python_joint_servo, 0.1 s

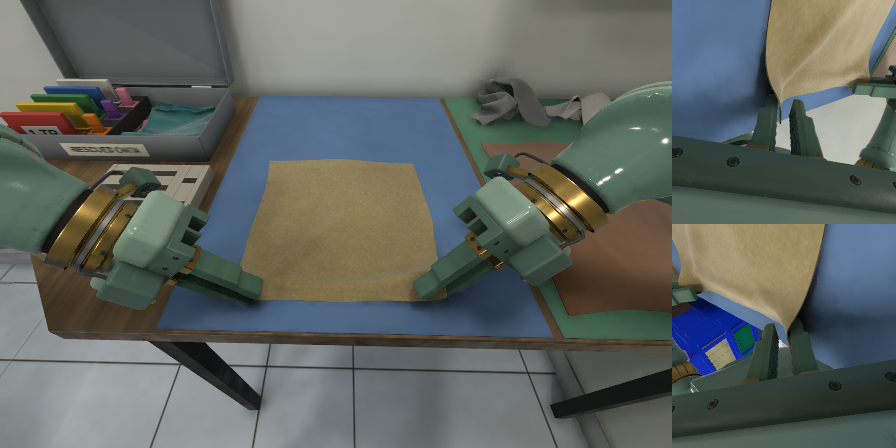R joints 96 56 -59 130 -91 87 34, 454 -104 23, -20 64 -74, 11 -73 -67, 14. L joints 90 60 -53 139 -99 76 53, 452 98 25, 0 -71 -71, 1 -71 71, 14. Torso joints 38. Base. Head 0 49. Camera 307 0 296, 66 0 -75, 0 -100 0
right.servo_j([1.677, 0.976, -1.022, 2.260, -1.596, 1.522, 0.595])
right.gripper.move(0.014)
left.servo_j([1.576, 1.053, -0.933, 2.425, -1.726, 1.329, 0.916])
left.gripper.move(0.014)
torso.move(0.038)
base.move(0.000, 0.000, 0.000)
head.move(0.000, 0.850)

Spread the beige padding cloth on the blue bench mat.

right.servo_j([1.674, 1.013, -1.006, 2.267, -1.571, 1.535, 0.565])
left.servo_j([1.570, 1.094, -0.909, 2.425, -1.684, 1.334, 0.877])
